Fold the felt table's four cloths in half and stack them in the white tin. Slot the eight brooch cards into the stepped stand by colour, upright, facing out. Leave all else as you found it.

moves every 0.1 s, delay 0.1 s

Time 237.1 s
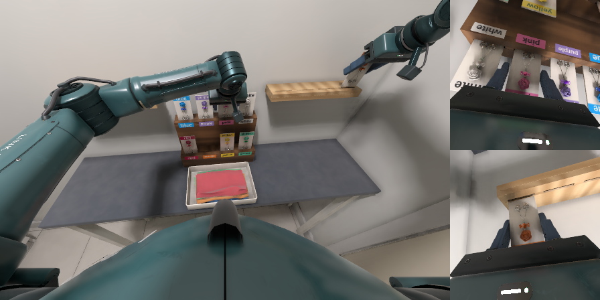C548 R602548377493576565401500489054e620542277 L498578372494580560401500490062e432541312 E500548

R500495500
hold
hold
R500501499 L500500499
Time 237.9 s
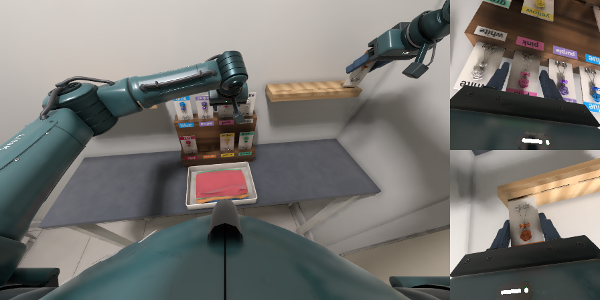C548 R601546374493576565401500489054e621541275 L498576368494580560401500490062e431541312 E500548

R491499476 L501487472
R484502476499500500500 L498487470500500500507
R476505483 L488488472
R471508491 L479489476500500500508e478493496
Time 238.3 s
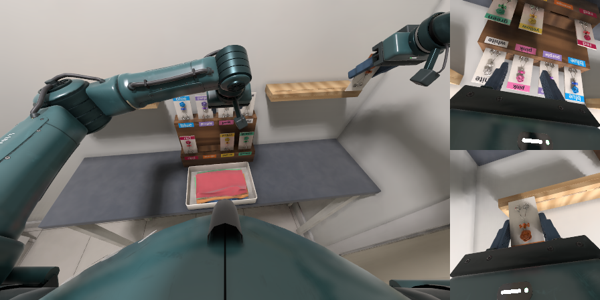C548 R596546364493576565401500489054e625542268 L498571356494580560401500490069e429539312 E500548

R468510495 L473491480
R468510496499500500500 L470493482499500501504
R468510496 L467495485
R469510496 L466497488500499500503
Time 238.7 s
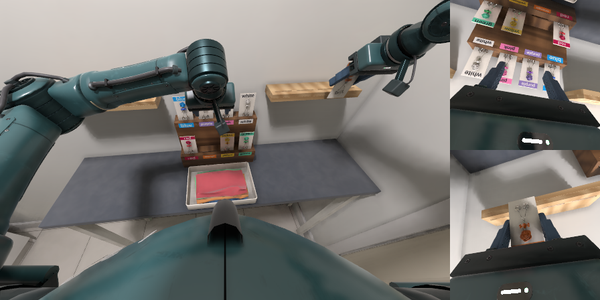C548 R583550361493577564401500490054e624543270 L486567347494580560400500490078e418538309 E500548

R468510496 L465499490
R468510496499499500500 L466500490499500500503
R469510496e492501513 L466500490e467498483
R469510496 L466500490500500501503
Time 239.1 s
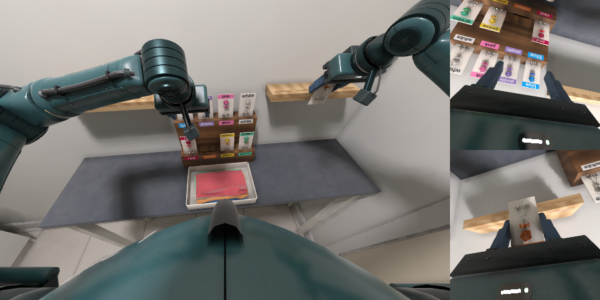C548 R568555360493577563401500489054e621545276 L471566343494580560401500490084e403539303 E500548

R468509495 L466499490
R468510495499500500500 L466499491500500500503
R469510496 L465500490
R469510496 L465500490500499500504
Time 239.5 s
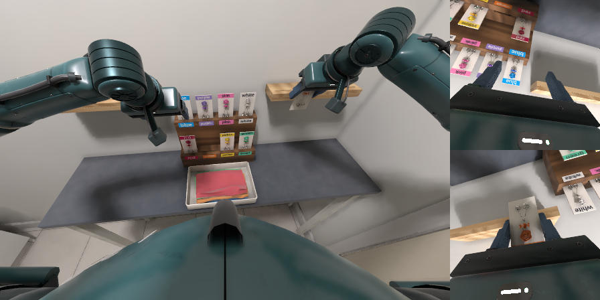C548 R554559357493578563401500489054e616546282 L456565338494580560401500490090e389538293 E500548

R469510496 L466499490
R468510496 L466499490499500500503
R468510496499500500500 L466499490
R469510496 L466499490500500501503
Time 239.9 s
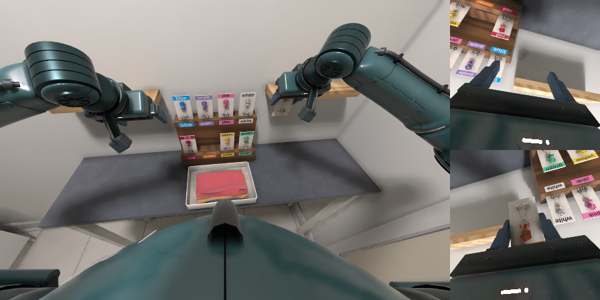C548 R540563356493578563401500489054e608549290 L440565334494580560401500490097e377539278 E500548

R469510496 L466500491
R468510495 L466500490500500500503
R468510495e479501514 L465499490
R469510496 L466499490500500500503
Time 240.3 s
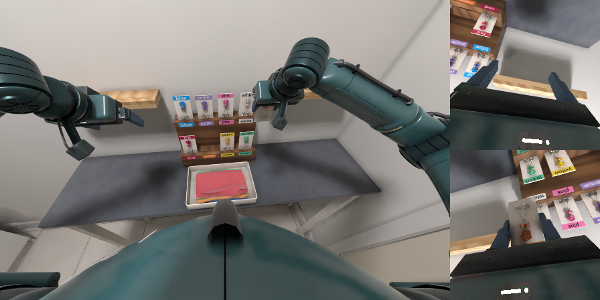C548 R526568354493578562401500489054e599551297 L425565329494580560401500490103e368539260 E500548

R469509496499500500500 L466499490
R469510495 L467500491500500500503
R468510496 L469499492
R469510496 L474499492
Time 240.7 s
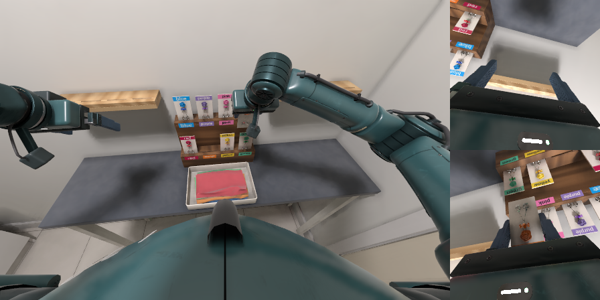C548 R513572352494579561401500489054e588553303 L410565325494579560401500490109e363536240 E500548

R468510496 L480500494
R469510495 L486500496
R469510495499500500500 L492500498
R468510496
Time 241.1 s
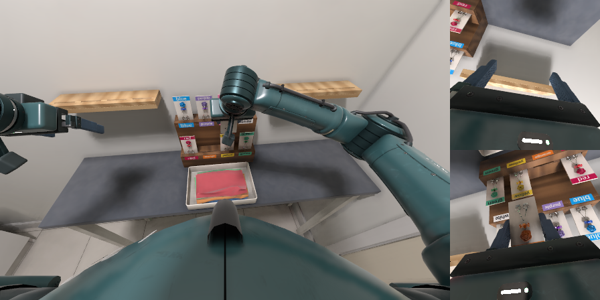C548 R499577350494579561401500489054e576555307 L402564323494579560401500490109e363535230 E500548

R468509496e472500505
R469511496e474500504
R475516500
R482523505
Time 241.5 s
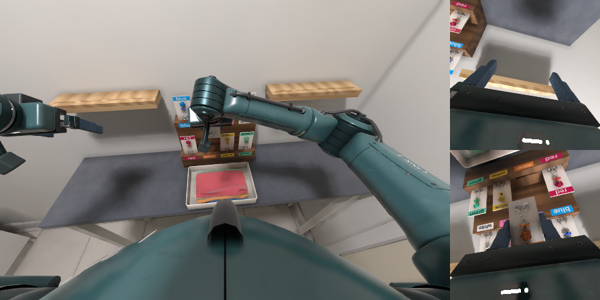C548 R485581348494579561401500489054e563555310 L402564323494580560401500490109e363534229 E500548

R490527510
R496529512
R499527512
R499523510
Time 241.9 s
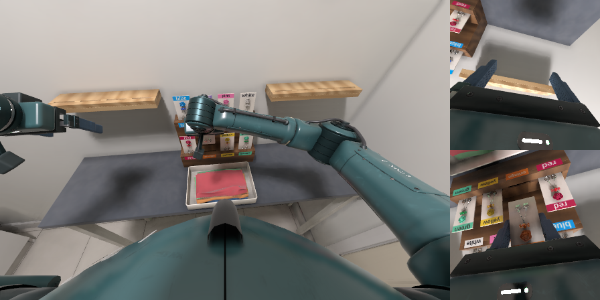C548 R481593353494579561401500489054e559560309 L402564323494580560401500490109e363535229 E500548

R499517508
R499512505
R500506502
hold
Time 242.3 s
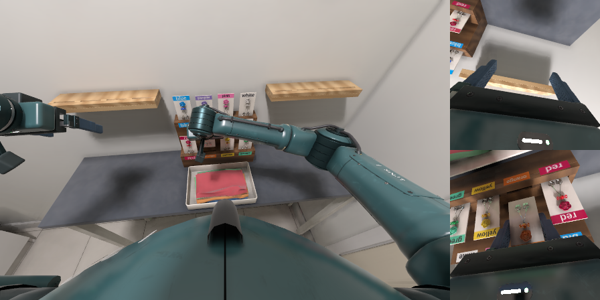C548 R481600356494579561401500489054e558564308 L402564323494580560401500490109e363535229 E500548

hold
hold
R500501501
R500502501499500500500
R500504500
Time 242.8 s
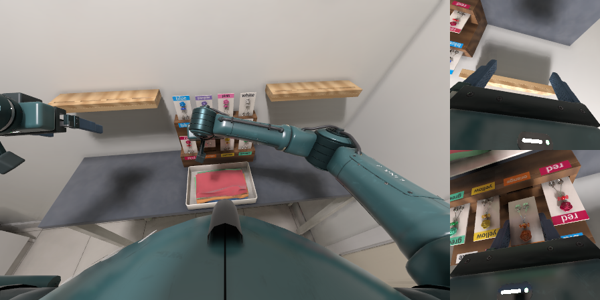C548 R481601356494579561401500489054e558564307 L402564323494580560401500490109e363535229 E500548

R499505501
R500507501500499500500
R500508501
R500507500
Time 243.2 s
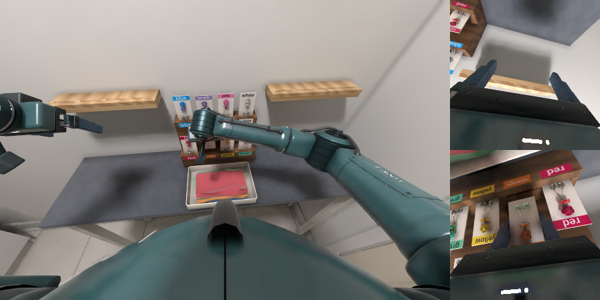C548 R481603356493580560401500488054e558565307 L402564323494580560401500490109e363535229 E500548

R500506500e500499500
R500504500
R500503500
R500502500
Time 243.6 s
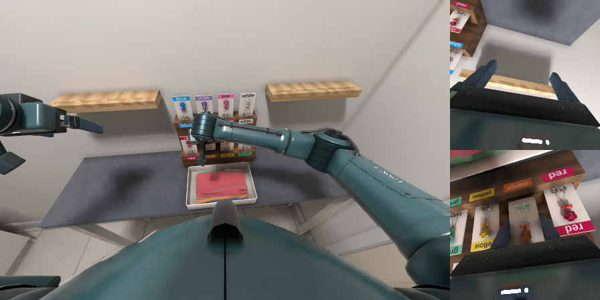C548 R481606356493580560401500488054e558566307 L402564323494580560401500490109e363535229 E500548

hold
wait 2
R500501499
R501502499
R501503499
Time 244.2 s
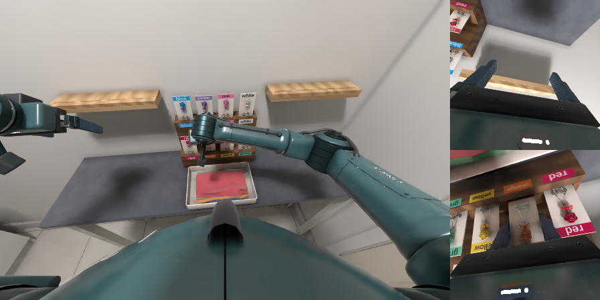C548 R481606356493580560401500488054e558566307 L402564323494580560401500490109e363535229 E500548

R500504500
R500504500
R500504500
R500505500
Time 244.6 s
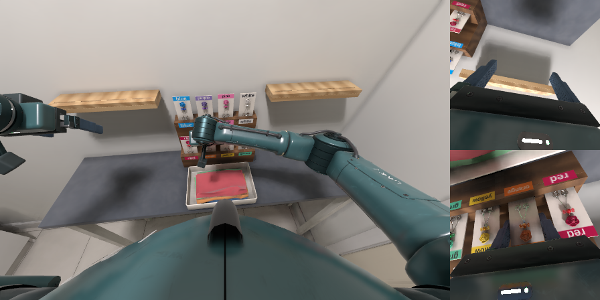C548 R481608356493580560401500488054e559567306 L402564323494580560401500490109e363535229 E500548

R500505499
R500504499
R500504499
R500503499
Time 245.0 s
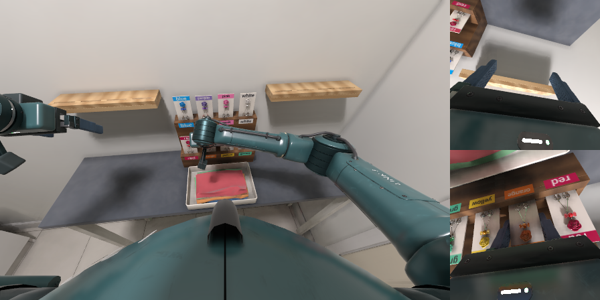C548 R481610356493579560401500488054e559568306 L402564323494580560401500490109e363535229 E500548

hold
hold
R500501500499500500508
hold
R500501500
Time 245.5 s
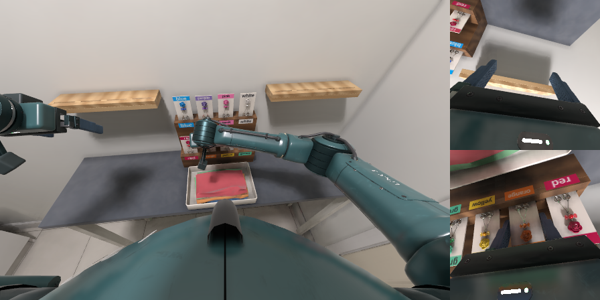C548 R481610356493580560401500488061e558568306 L402564323494580560401500490109e363535229 E500548

hold
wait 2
R501498496
R501495491
R501493486
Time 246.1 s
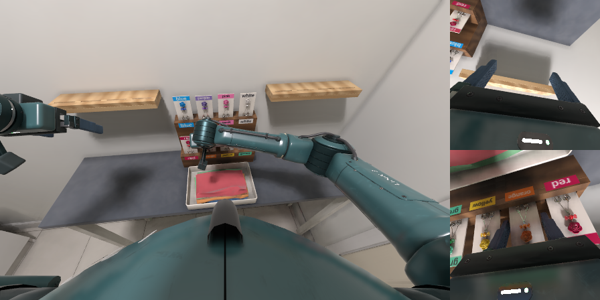C548 R481610355493580560401500488062e559568306 L402564323494580560401500490109e363535229 E500548

R503492482
R503490477
R503487474500500500503e505497501
R506485476e507495502
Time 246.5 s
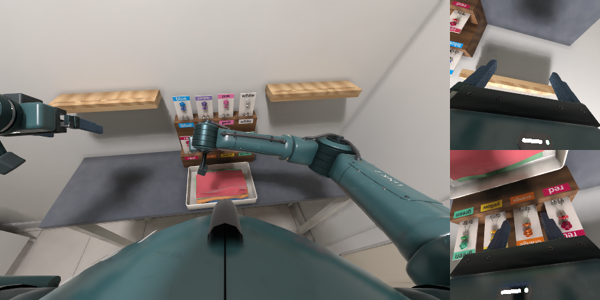C548 R482606347493580560401500488062e561569306 L402564323494580560401500490109e363535229 E500548

R511484479500500500505
R515482482
R517481486500500499504
R519481489
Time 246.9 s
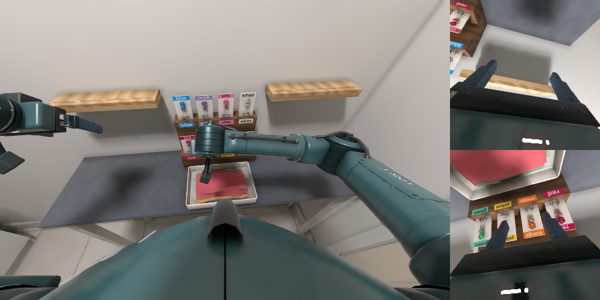C548 R487599337492580560401499488070e565566306 L402564323494580560401500490109e363535229 E500548

R522482493500500500505
R525484496
R526486499500500500504
R526486500e525489496
